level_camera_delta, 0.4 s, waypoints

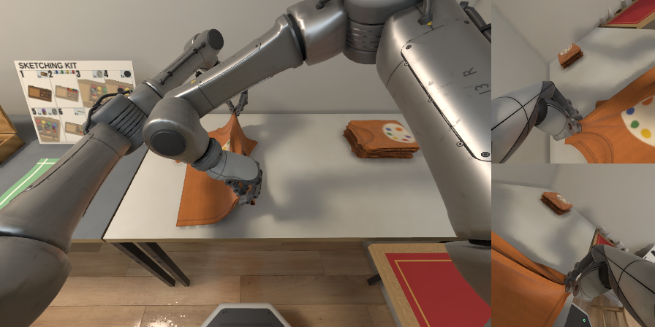R -9 386 269, 0 100 -1, 100 0 6, 0, tips 18 45 134, 26 55 136, 3 52 134, -11 49 131. L -34 387 646, 1 100 -1, -100 1 -6, 0, tips 17 -39 135, 26 -54 136, 2 -53 135, -11 -50 131. Base. Head 0 46. Camera 500, 0 72 69, 100 0 0

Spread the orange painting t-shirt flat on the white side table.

R493478499t506541476i491472485m503490494r500503501 L494478499t507454474i492526487m503512493r500498501 B500500500
